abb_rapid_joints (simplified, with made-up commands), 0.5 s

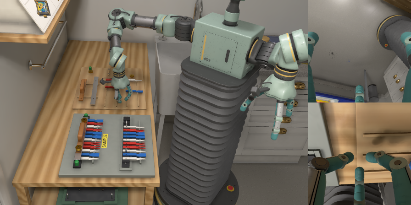R joints 82 80 -110 123 -126 84 10, 298 -400 875, -12 3 -99, -98 -18 11, 25, tips 0 -20 147, 18 11 146, -18 10 147. L joints 131 46 -114 75 -112 130 -111, 511 366 1260, 0 0 -100, 0 -100 0, 142, tips 0 82 147, 71 -41 147, -71 -41 147. Torso joints 423. Base. Camera 1352 494 1818, -69 -45 -57, -59 81 7
T_ROB_R: MoveAbsJ [82.1,80.3,-110.4,123.4,-125.7,84.1,10.0], v10, fine, tool0;
T_ROB_R: g_MoveTo 25.0;
T_ROB_R: Set_thumb [0.0,-20.4,146.9];
T_ROB_R: Set_index [18.1,10.5,146.3];
T_ROB_R: Set_middle [-17.5,9.9,146.7];
T_ROB_L: MoveAbsJ [131.3,45.8,-114.3,74.8,-112.1,130.4,-111.3], v10, fine, tool0;
T_ROB_L: g_MoveTo 142.1;
T_ROB_L: Set_thumb [0.0,82.0,146.6];
T_ROB_L: Set_index [71.1,-41.1,146.5];
T_ROB_L: Set_middle [-71.1,-41.1,146.5];
Set_torso [423.4];
Set_base [0.0,0.0,0.0];

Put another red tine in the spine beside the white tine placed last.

T_ROB_R: MoveAbsJ [81.7,102.8,-114.0,120.0,-125.9,74.7,-32.6], v300, fine, tool0;
T_ROB_R: g_MoveTo 24.8;
T_ROB_R: Set_index [18.2,10.6,146.2];
T_ROB_R: Set_middle [-17.2,9.6,146.3];
T_ROB_L: MoveAbsJ [131.2,45.6,-114.4,74.5,-112.1,130.4,-111.5], v10, fine, tool0;
